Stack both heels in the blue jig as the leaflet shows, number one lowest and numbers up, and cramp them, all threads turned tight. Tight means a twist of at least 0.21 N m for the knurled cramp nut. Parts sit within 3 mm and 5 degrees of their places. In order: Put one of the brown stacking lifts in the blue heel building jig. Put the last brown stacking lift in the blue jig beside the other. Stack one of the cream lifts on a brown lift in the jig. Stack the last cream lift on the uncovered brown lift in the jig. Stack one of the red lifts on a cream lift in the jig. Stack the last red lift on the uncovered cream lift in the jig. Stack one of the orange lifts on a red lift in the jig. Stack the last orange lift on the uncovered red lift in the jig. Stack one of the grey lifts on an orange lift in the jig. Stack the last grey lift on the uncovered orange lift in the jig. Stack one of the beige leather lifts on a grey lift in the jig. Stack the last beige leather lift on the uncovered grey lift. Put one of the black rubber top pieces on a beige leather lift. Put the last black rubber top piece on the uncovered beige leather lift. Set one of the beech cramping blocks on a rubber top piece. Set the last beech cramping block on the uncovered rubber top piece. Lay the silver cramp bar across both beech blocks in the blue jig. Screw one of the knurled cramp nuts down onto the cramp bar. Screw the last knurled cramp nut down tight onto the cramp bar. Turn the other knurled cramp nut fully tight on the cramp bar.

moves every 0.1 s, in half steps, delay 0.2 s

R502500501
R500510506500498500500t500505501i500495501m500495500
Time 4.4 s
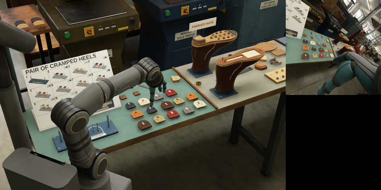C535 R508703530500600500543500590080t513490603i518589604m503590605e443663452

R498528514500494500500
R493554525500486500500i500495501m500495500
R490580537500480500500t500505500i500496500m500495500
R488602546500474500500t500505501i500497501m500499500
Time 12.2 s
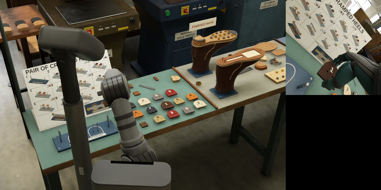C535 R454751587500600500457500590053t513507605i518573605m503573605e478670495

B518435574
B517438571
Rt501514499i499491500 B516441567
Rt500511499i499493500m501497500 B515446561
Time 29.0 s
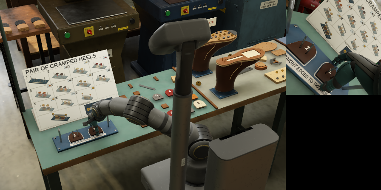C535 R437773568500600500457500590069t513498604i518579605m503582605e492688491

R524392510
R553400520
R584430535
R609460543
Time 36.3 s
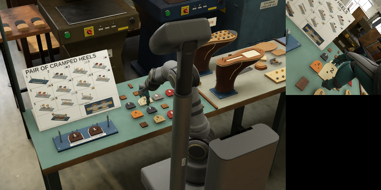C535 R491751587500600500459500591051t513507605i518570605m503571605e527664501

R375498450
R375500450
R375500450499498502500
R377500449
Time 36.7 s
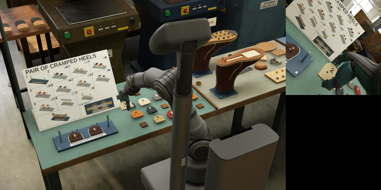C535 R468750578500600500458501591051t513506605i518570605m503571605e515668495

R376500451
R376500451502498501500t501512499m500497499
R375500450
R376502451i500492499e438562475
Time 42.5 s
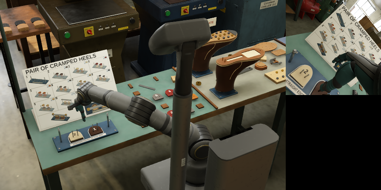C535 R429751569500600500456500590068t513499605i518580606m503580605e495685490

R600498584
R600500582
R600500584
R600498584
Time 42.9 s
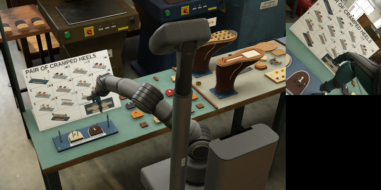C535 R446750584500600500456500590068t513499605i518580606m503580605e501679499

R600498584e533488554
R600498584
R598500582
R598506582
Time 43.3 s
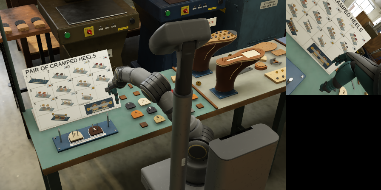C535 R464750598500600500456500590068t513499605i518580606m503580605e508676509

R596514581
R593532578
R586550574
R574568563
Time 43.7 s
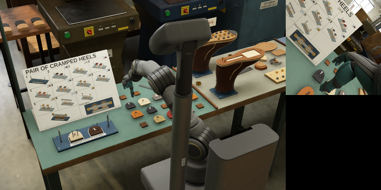C535 R481753613500600500456500590068t513499605i518580606m503580605e514677521

R561576551
R545572535
R527558522
R513538512
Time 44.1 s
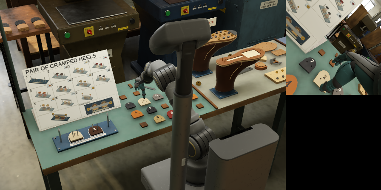C535 R493766623500600500456500590068t513499605i518580606m503580605e518683532

R507522506
hold
hold
hold
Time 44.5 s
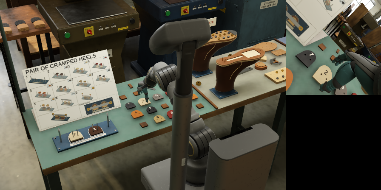C535 R494771624500600500456500590068t513499605i518580606m503580605e520685535

hold
hold
R501500498
hold
hold
R500500500
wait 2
R500514500t500501500m501499500
R501530498t500508500i500496500m501497500
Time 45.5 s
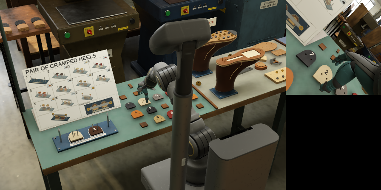C535 R494771624500600500456500590068t513499605i518580606m503580605e520685535

R502538499498498499500t500502500i500499500m500498500
R502534501t500506500i500496500m500497500
R500520500t500498500i500500499m500499500
hold
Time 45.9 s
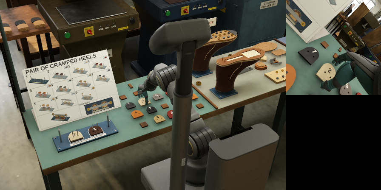C535 R494777624500600499455501589062t513503605i518577606m503578605e520687537

Ri500501500
hold
hold
R502500501t500502500i500496500m500497500
Rt500504500i500495500m500495500
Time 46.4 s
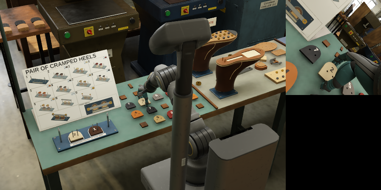C535 R494778624500600499455501589063t513502605i518577605m504577605e521687538

R500502500m500495500
R500500500t500504500i500496500m500495500
R500492500t500504500e491498496
R500482500t500509500i500494500
R495462497t501519498i499488499m500495499
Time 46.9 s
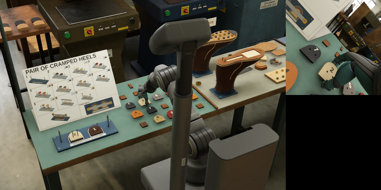C535 R494778624500600499455501589054t513505605i518572605m504572605e520687538

R489442489t502528496i499482498m500491499
R479420478t502526496i499483498
R466406466t501524496m500490498
R453404452t501520497i500486498m500491498
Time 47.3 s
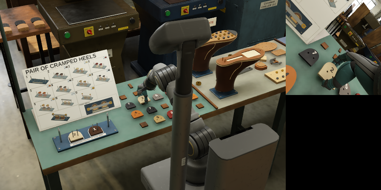C535 R493771623500600500455500589050t513508605i518571605m503571605e518683533

R439414441t500517498i500488499m501493499
R428434427t500514499i500490500m501494500
R418456420500502500500t500512500i499493500m501496500
R413476415t500510500i499494500
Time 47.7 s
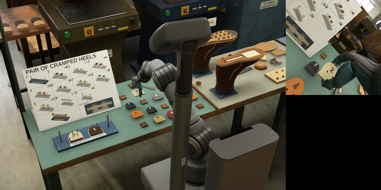C535 R484755614500600500455500589051t513507604i518570605m503570605e515676520

R411488413m500496499
R410496410t501514499i499491499m500495499e465500431
R410498410t501520498i499488499m500493499e462506432
R410500410t501521498i500487499e462512432
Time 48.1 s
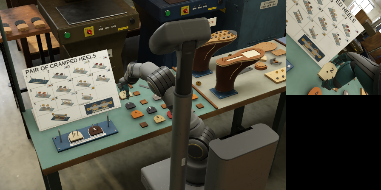C535 R468750598500600500456500590052t513506605i518571606m503571605e510673508

R409500412i500488499
R409504412t501519498
R413510415
R423528424t501517498i499489499
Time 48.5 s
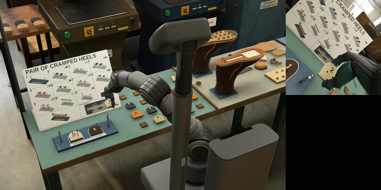C535 R452750582500600500456500590051t513507605i518570606m503570605e503676496

R436546438i499490499m501494499
R461554461t501516498
R484552481t501515499
R497538495t501514499i499491499m500495499
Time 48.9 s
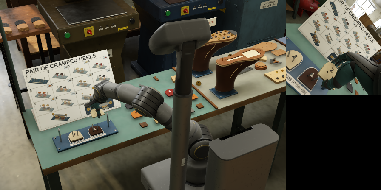C535 R438756569500600500456500590051t513507605i518570606m503570605e497682489

R502524501t501513499i499492499
Rt501512499i499493499m500496499
hold
R501500502t500512500
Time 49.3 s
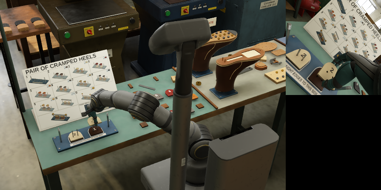C535 R437763567500600500456500590051t513506604i518570605m503570605e496683490

Rt500511500i500494500
hold
Rt500512499i500493500
Rt500515499i500491500m500495500
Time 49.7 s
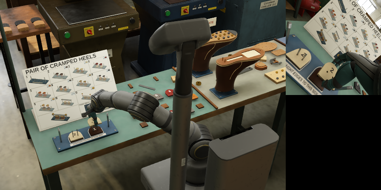C535 R437763568500600500456500590052t513506605i518570605m503570605e496683490

Rt500517498i499490499
R503498503
Rt501515499m501494499
Rt501513499i500491499
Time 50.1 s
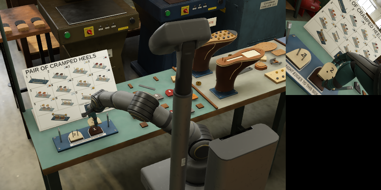C535 R437763568500600500456500590051t512507605i518570605m503571605e496683490

Rt501511500i500492500m501495499
Rt500511500i500493500
Rt500510500i499494500
R502500501t500513499i499493499
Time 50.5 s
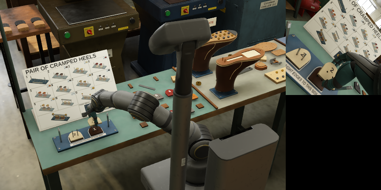C535 R437763568500600500456500590051t513506605i518570605m504570605e496683490

R500504500t501517498i499490499m500494499
R499510502t501519498i499489499
R499514502t501518498
R501512502t501515499i500490499
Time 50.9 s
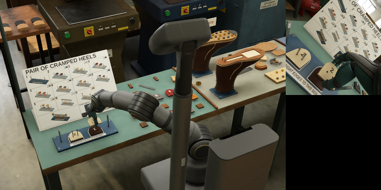C535 R437763568500600500456500590051t513507605i518570605m503570605e495684490

Rt501513499i500492499m501495499
Rt500512499
R502500501t500511500i499493500m500496500
Rt500510500i499494500
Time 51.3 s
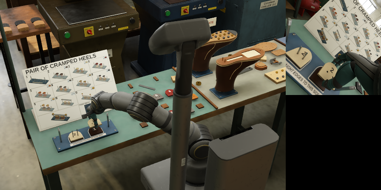C535 R437765568500600500456500590051t513506604i518570605m504570605e495684490

hold
R502510501t500505500i500497500m500498500
R502528501t500500499i501500500m501500500
R502546501t500499500i500501500m501501500
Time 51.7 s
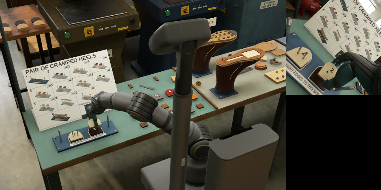C535 R437766568500600500456500590052t513506605i518571605m503571606e495684490

R501554502t500499500
R502544501
R502526501
R502508501
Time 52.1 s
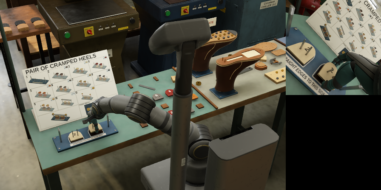C535 R437774568500600500456500590055t512504604i518572605m504572606e492688492

hold
Rm500500499
hold
Rt500494500i500507500m499507500
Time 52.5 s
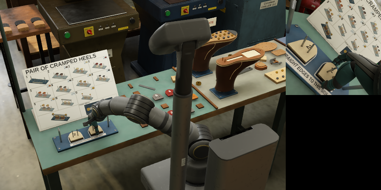C535 R437775568500600500456500590055t512504604i518572605m504572605e492688492

R501498502i500509500m499508500
R501486502t500496500
R501470502i500502500m500502500
R502444501t500501500i500499500
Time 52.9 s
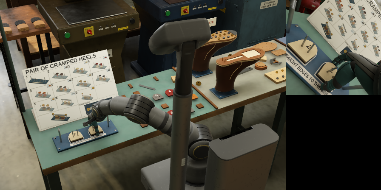C535 R437775568500600500456500590068t512499605i518580605m503579605e492688492

R502418501i500498500m500499500
R510402509
R527398524e535462495
R551414542
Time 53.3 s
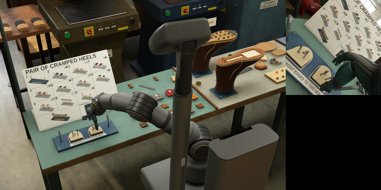C535 R437762568500600500456500590066t512500604i518579605m503579605e496683490

R577444562
R594472576
R600490582
R602496583
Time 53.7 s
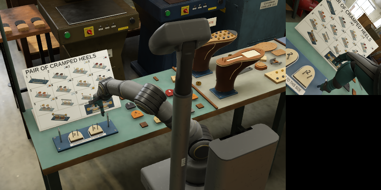C535 R449751577500600500456500590066t512500604i518579605m503579605e504676494

R602498583
R602498583
R602498583
R602498583
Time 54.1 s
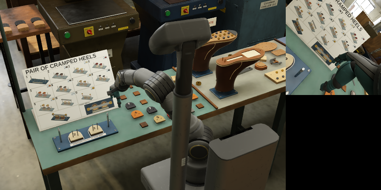C535 R467751592500600500456500590066t512500604i518579605m503579605e511672505

R602500583
R602500583e529508555
R602500583
R600502582
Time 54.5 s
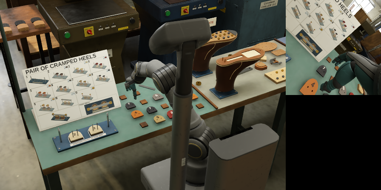C535 R485750607500600500456500590066t512500604i518579605m503579605e518672516

R601506580
R599516580
R599528580
R596540577
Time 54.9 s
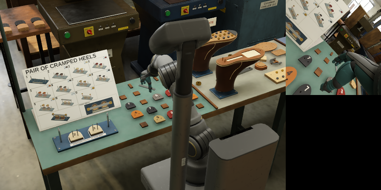C535 R503752621500600499456501590066t512500604i518579605m503579605e523676527

R592552574
R587558570
R582562565502502501500
R568558555
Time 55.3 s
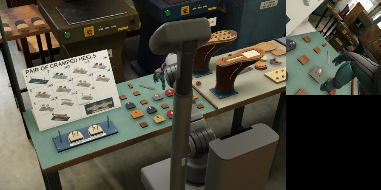C535 R519760635500600499456501590066t512500604i518579605m503579605e530685540

R551550540e523554539
R533536525
R515524512
R505512505
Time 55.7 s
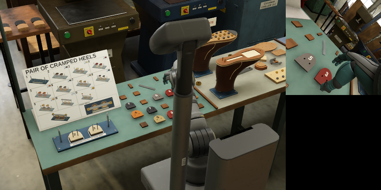C535 R530769643500600499456500590066t512500604i518579605m503579605e534695548

hold
hold
R500500500
hold
hold
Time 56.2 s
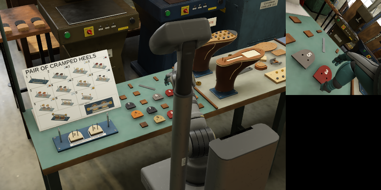C535 R530771644500600500457500590066t512500604i518579605m503579605e535697549

hold
hold
R501500498
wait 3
R500514500500498500500t500503500i500498500m500499500
R501530498500496500500t501510500i500494500m500496500
R501538498t500503500i500498500m500498500
R501534498t500499500
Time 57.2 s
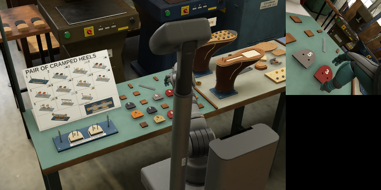C535 R530773643500600500456500590061t513503605i518577605m503578605e535697549

R500520500i500502500
hold
R500502500
hold
